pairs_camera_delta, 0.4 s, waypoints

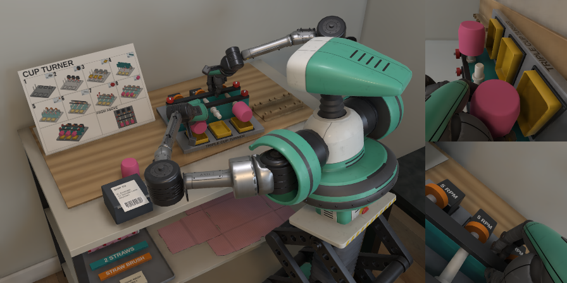R 13 -183 1822, 1 78 62, -49 -54 68, 12, tips 18 38 122, 24 66 127, 6 65 127, -10 43 56, -22 42 51. L -75 -74 1723, -34 18 92, -88 29 -38, 24, tips 26 -27 122, 22 -70 123, 7 -63 121, -10 -43 55, -22 -42 51. Base. Camera 1064, -1 -80 -61

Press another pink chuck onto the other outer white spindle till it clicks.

R: position x=-2 y=+7 z=-9 rotation rx=-1.2 ry=-0.9 rz=-0.6 grip=-12 thumb thumb_x=+6 thumb_y=+42 thumb_z=-29 index index_x=-5 index_y=-34 index_z=-16 middle middle_x=-2 middle_y=-31 middle_z=-17 ring ring_x=+0 ring_y=+0 ring_z=+0 little little_x=+1 little_y=-1 little_z=+1 | L: position x=-4 y=-12 z=+4 rotation rx=+0.6 ry=-1.4 rz=-0.8 grip=-15 thumb thumb_x=-3 thumb_y=-41 thumb_z=-20 index index_x=-1 index_y=+19 index_z=-5 middle middle_x=-1 middle_y=+10 middle_z=-4 ring ring_x=+0 ring_y=+1 ring_z=+1 little little_x=+1 little_y=+1 little_z=+1 | base forward=+0 left=+0 turn_left=+0.0
